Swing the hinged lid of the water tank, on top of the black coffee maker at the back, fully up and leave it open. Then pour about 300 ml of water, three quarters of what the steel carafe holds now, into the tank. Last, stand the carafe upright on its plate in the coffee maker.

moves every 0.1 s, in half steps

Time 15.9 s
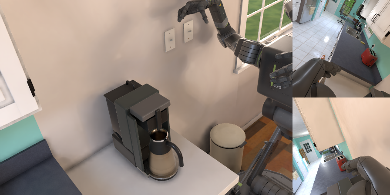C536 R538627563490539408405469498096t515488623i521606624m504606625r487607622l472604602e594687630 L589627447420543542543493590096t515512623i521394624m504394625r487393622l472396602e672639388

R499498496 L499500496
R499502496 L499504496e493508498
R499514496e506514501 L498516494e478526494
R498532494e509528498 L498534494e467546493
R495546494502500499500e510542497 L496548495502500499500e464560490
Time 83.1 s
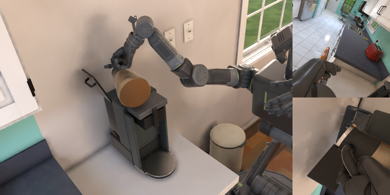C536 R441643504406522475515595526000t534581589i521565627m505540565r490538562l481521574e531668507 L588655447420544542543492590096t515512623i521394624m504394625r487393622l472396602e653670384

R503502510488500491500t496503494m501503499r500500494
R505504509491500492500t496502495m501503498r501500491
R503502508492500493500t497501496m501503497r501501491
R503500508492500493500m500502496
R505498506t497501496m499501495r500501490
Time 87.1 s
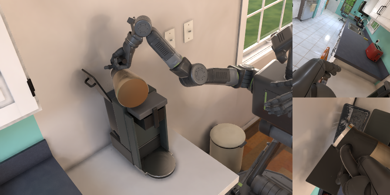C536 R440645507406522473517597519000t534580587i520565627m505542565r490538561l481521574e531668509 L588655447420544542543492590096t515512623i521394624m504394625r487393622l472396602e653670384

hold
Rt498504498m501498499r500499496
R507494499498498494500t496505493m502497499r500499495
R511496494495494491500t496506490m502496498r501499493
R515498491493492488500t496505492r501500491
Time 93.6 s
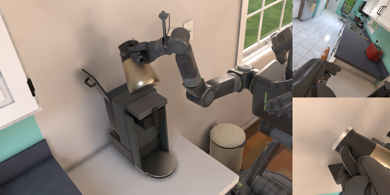C536 R463627490403511480489554584000t534581587i520564627m505540564r490537562l481521574e536682493 L588655447420543542543492590096t515512623i521394624m504394625r487393622l472396602e653670384

R551500478534504512500t496505491m503501499r502503493e497556492
R556496477535504513500t496504493m502501498r502502492e504552492
R564502475535506513500t496503493m500502497r501502491e504554495
R566510474536506510500t496502495m498502496r500501491
R566516471536506510500
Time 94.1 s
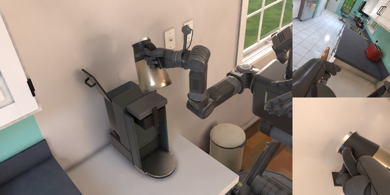C536 R477629484401503486487526596000t533582586i520566627m507540565r491536561l482521574e536695491 L589655447420543542543492590096t515512623i521394624m504394625r487393622l472396602e653670384

R570518469536506510500
R577522468537506512500
R584524468537506512500
R588530470536504510500
R590536469535504509500
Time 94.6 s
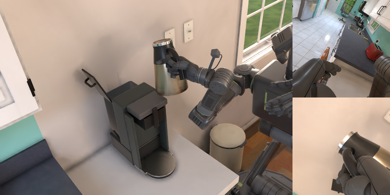C536 R499636475401494490490494599000t533582586i520566627m506540564r491536561l481521574e538709490 L588655447420543542543492590096t515512623i521394624m504394625r487393622l472396602e653670384

R588542470532502508500e505556509
R582550469532500508500
R572560472528498506500
R562568472524494504500
R549578475518490504500
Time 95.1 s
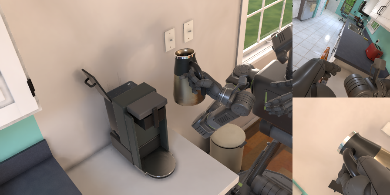C536 R518652467402488486489473596000t533582586i520566627m505540564r491535560l481521574e541724491 L588655446420543542543492590096t515512623i521394624m504394625r487393622l472396602e653670384

R537586476515488503500
R524592479514486502500
R518596481511484501500e532594538
R514598482510482500500t498502500m500500499r498504498e543600543
R512598483507482499500t497502496r497504499
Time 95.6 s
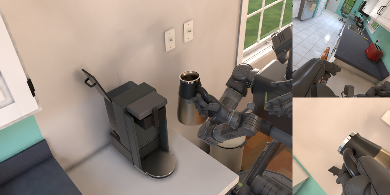C536 R524676461405486472477467592000t534582587i520566627m505540565r491536561l481521574e548746499 L588655446420543542543492590096t515512623i521394624m504394625r487393622l472396602e653670384

R511600484507482499500t497502494r497505499
R506600485506480501500t497501495m500501498r498504498
R502600486506478501500r499503496e512556574
R498598484506478498500t497501495m500502497r501502494e506546574
R493596478506478498500e505538569
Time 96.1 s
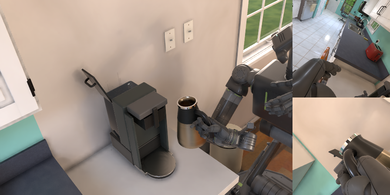C536 R525702456412485455462466586000t534580586i520565627m505541564r489539560l481521574e554761515 L588655447420543542543492590096t515512623i521394624m504394625r487393622l472396602e653670384

R488594471506478498500t501503501m500500499r502498498e505530562
R483590468504478499500t497504498m500499500r503497497e502524554
R479584466504478499500t496506493r504496495
R472576466506480501500t495505491m500499500r504497494
R470566470506482501500r502499492
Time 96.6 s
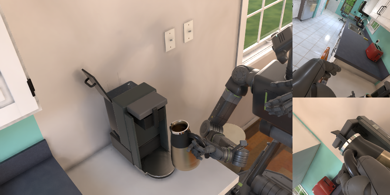C536 R520725447422485440447466577000t533582586i520566627m505540564r493535560l482521574e555767526 L588655446420543542543492590096t515512623i521394624m504394625r487393622l472396602e653671384

R469554476506484501500t496504492r499502493
R474542482504488499500t496503493m500500499r496502494
R480528487504492499500
R488514491506494501500e486494511
R493502498
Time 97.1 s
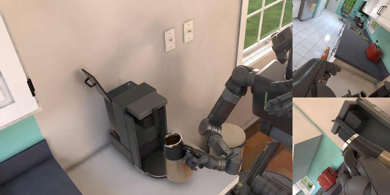C536 R515734442427485433440466573000t533581586i520566627m505540564r490534559l481521574e554767530 L588655447420543542543492590096t515512623i521394624m504394625r487393622l472396602e653670384

R498498501
hold
R502494503507500502500
R501494502508500504500
R501494502
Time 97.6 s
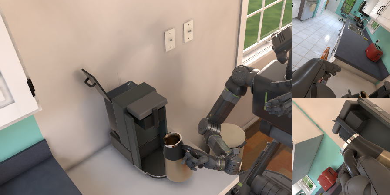C536 R514735442427486433440465572000t533581586i520566627m505540564r490534559l481521574e553767531 L588655447420543542543492590096t515512623i521394624m504394625r487393622l472396602e653670384

hold
R495494504505500504500
R486494508506502505500
R469492516508504507500
R454492523508508507500
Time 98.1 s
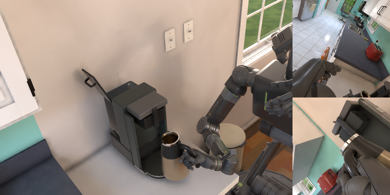C536 R512734443427485433442463572000t533581586i520566627m505540564r490534559l481521574e552766532 L588655446420543542543492590096t515512623i521394624m504394625r487393622l472396602e653670384

R446494529508508507500
R448494530508508507500
R452496532508508507500
R457498533506508505500e483488521
R460502533505508504500e484490522
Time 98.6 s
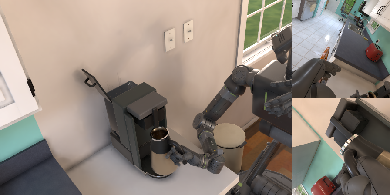C536 R499734451423483438449459575000t533581586i520566627m505540564r490534559l481521574e547764537 L588655447420543542543492590096t515512623i521394624m504394625r487393622l472396602e653670384

R461504535505508504500e486490521
R466504531505508504500e487492520
R474502525507506502500e489492516
R484500515e492496509
R495496506e495498504
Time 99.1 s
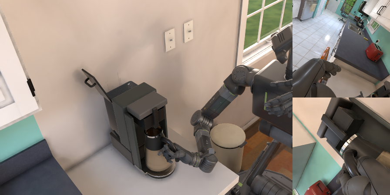C536 R490736457420482443453458578000t533581586i520566627m505540564r490534559l481521574e545763542 L588655447420543542543492590096t515512623i521394624m504394625r487393622l472396602e653670384

Re497498500
hold
hold
hold
hold
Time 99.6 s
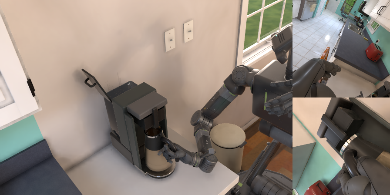C536 R490736457420482443453458578000t533581586i520566627m505540564r490534559l481521574e545763542 L588655447420543542543492590096t515512623i521394624m504394625r487393622l472396602e653670384

R500494500
hold
hold
R500494500
hold
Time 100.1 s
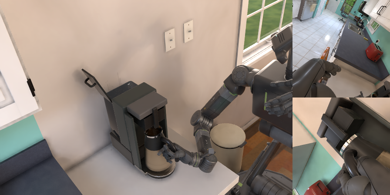C536 R490736457420483443453458578000t533581586i520566627m505540564r490534559l481521574e545763541 L588655447420543542543492590096t515512623i521394624m504394625r487393622l472396602e653670384

hold
R501498502
R501502502
R503506500
R504508502
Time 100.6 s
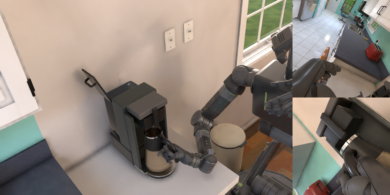C536 R490737457420483443453458578000t533581586i520566627m505540564r490534559l481521574e545763542 L588655447420543542543492590096t515512623i521394624m504394625r487393622l472396602e653670384

R504510502
R504510502
R507508499
R508506501503500500500
R508506501t501502501m500501500r501504499
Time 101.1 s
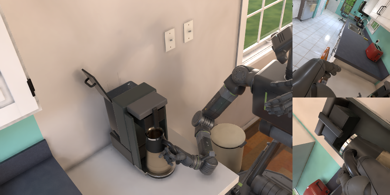C536 R491740457420482443453458578000t533581586i520566627m505540564r490534560l481521574e547764542 L588655447420543542543492590096t515512623i521394624m504394625r487393622l472396602e653670384

R508508501503500498500t497503498m500501499r501506500
R506508501t496504494m500502499r502506501
R506504501t496503493m500501498r501505499
Rt496502494r500504496
R503502500502500499500m500500497r499502493
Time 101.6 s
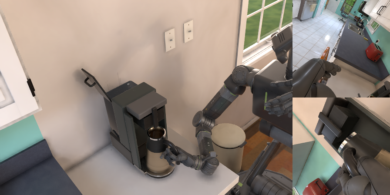C536 R492742458420483442453458578000t534581586i520566627m505541564r491540562l482521574e548765542 L588655447420543542543492590096t515512623i521394624m504394625r487393622l472396602e653671384

Rm500499497r498500492
Rt501502501m500499500r499498497
Rt497503497m500499500r498496494
R503502500493500498500t497504495i501499499m500499500r499497495
R504502499492498496500t498501497i500500499m500500499r500500498
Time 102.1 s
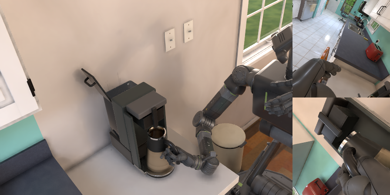C536 R492742458420483443453460578000t534581587i520565626m505540565r489536561l481521574e548765542 L588655447420543542543492590096t515512623i521394624m504394625r487393622l472396602e653671384

R506504498492498493500t500499501i499501498r501503500l500501500e500500497
R506506498494496489500t500498503i499503499m500501500l499501501
R509504498492496486500t500497504i500504499m500501500r500503500
R512504499488494481500t500496504i500506499m500502500r500502500l499501502
R513504497487492480500t498486516i500508498m500499513r500499512l499509513
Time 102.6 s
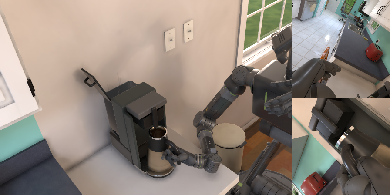C536 R494743457421488440445470578000t535578590i519568624m505542566r490540563l480523576e548765542 L588655447420543542543492590096t515512623i521394624m504394625r487393622l472396602e653671384

R516502498488492479500t494462531i500514498m500513543r499511542l497532530
R516500498488494479500t484435533i501515499m499537554r497539555l496544532
R513498500488494479500t485445523i501514501m499541542r497544543l496543522
R510500500488494481500t487463508r499534518l498531507
R510498500489494483500t494485500m499514505r500515504l498521501
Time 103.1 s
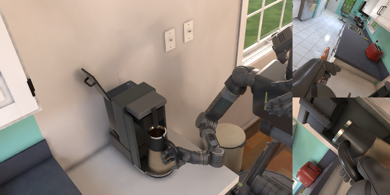C536 R497744456423496436437488576054t518514626i520586624m504579623r487580620l475575611e551767542 L588655447420543542543492590096t515512623i521394624m504394625r487393622l472396602e653671384

R510498500491494485500t497493499m500506502r500507501
R508498501493494488500t498496499i501500501m500505502l498509499
R507498502494496489500r500503500l499505499
R507498502495496491500i501499501e497498502
R504498502497498492500t499499499m500501500
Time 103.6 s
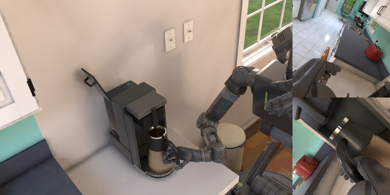C536 R499744456426500433433499574062t516508625i521586625m504585625r487586621l473588610e553768543 L588655447420543542543492590096t515512623i521394624m504394625r487393622l472396602e653671384

Rl500501499
hold
Rl499502499
Rl499504499
Rl499503499
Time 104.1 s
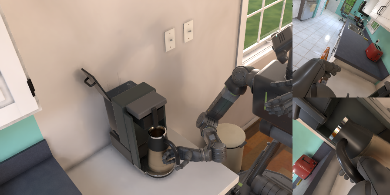C536 R499744456426501433433500574063t515508624i521586625m504586625r487586621l473587610e552768543 L588655447420543542543492590096t515512623i521394624m504394625r487393622l472396602e653671384

R504498502l499504499
R509498505l500500499
R517498509l500499500
R528498516
R536496523
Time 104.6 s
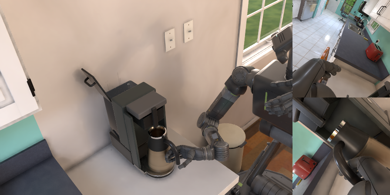C536 R503744458426501433433500574063t515508624i521586625m504586625r487586621l472588609e554769544 L588655447420543542543492590096t515512623i521394624m504394625r487393622l472396602e653671384

R540496532
R545496539e513506533
R551496544e529514538
R560488548e547522535
R571476546
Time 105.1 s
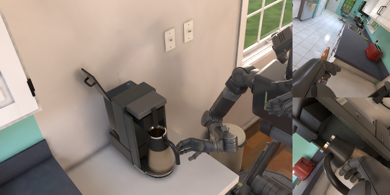C536 R516743469426501433433500574063t515508624i521586625m504586625r487586621l472588609e560772552 L588655447420543542543492590096t515512623i521394624m504394625r487393622l472396602e653671384

R575464541e559524515
R568464533e559522505
R554470524
R530482512
hold
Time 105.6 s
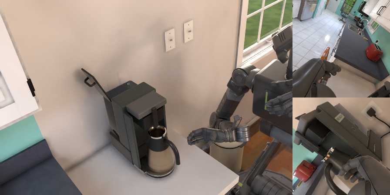C536 R529736475426501433433500574063t515508624i521586625m504586625r487586621l472588609e572777554 L589655447420543542543492590096t515512623i521394624m504394625r487393622l472396602e653671384

hold
hold
hold
hold
hold
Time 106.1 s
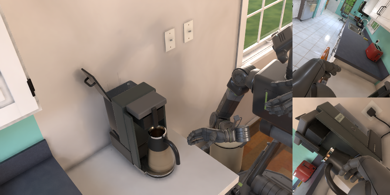C536 R529736475426501433433500574063t515508624i521586625m504586625r487586621l472588609e571777554 L589655447420543542543492590096t515512623i521394624m504394625r487393622l472396602e653671384

R497498500
hold
hold
hold
hold
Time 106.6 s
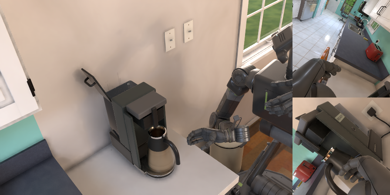C536 R528736475426501433433500574063t515508624i521586625m504586625r487586621l472588609e571777554 L589655447420543542543492590096t515512623i521394624m504394625r487393622l472396602e653670384

hold
hold
hold
hold
hold
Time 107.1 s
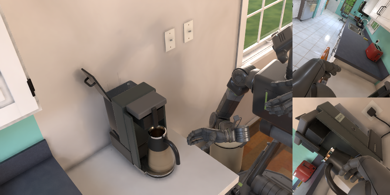C536 R528736475426501433433500574063t515508624i521586625m504586625r487586621l472588609e571777554 L589655447420543542543492590096t515512623i521394624m504394625r487393622l472396602e653671384

hold
hold
hold
hold
hold
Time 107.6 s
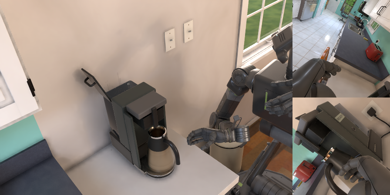C536 R528736475426501433433500574063t515508624i521586625m504586625r487586621l472588609e571777554 L589655447420543542543492590096t515512623i521394624m504394625r487393622l472396602e653671384

done
